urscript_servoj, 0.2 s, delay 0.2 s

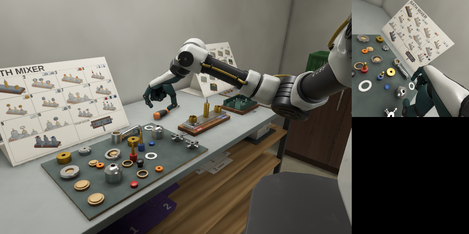R joints 17 53 99 51 -73 8, 500 -480 133, 0 1 -100, 100 0 0, 34, tips 16 13 113, 16 81 116, 6 44 74, -10 40 65, -21 39 59. Torso joints 352. Base. Camera 165 221 434, 34 -85 -39, -93 -37 2
servoj([0.2881, 0.9307, 1.7339, 0.8904, -1.2821, 0.1325])
rq_move(164)
set_thumb([0.016, 0.013, 0.113])
set_index([0.016, 0.081, 0.116])
set_middle([0.006, 0.044, 0.074])
set_ring([-0.010, 0.040, 0.065])
set_little([-0.021, 0.039, 0.059])
set_torso([0.352])
set_base([0.000, 0.000, 0.0000])

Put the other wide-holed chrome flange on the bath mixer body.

servoj([0.4789, 0.4287, 1.7092, 0.2413, -1.5240, 0.3135])
rq_move(159)
set_thumb([0.016, 0.011, 0.112])
set_index([0.015, 0.082, 0.112])
set_middle([0.006, 0.044, 0.075])
set_ring([-0.010, 0.040, 0.067])
set_little([-0.021, 0.039, 0.060])
set_base([0.000, 0.000, 0.0001])
